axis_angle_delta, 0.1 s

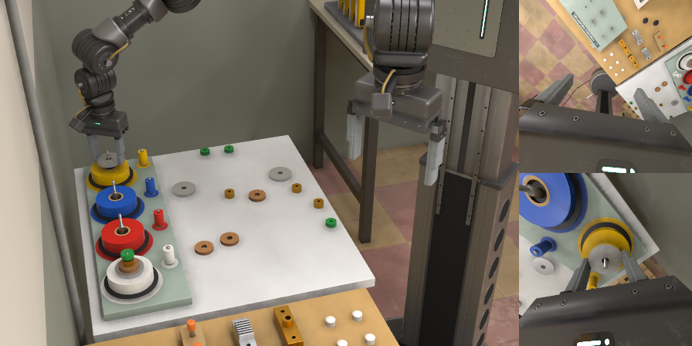R 413 -704 83, -1 0 -100, 35 -94 -1, 56. L 603 142 468, 0 0 -100, 0 -100 0, 110. Base. Camera 1431 542 1041, -66 -51 -54, -60 80 -3

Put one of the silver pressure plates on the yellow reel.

right position: 0.0 0.0 -1.4; rotation: -0.74 -0.67 -0.01 0.1; gripper: 4.9
left position: 0.0 0.0 0.0
base: 0.0 0.0 0.0
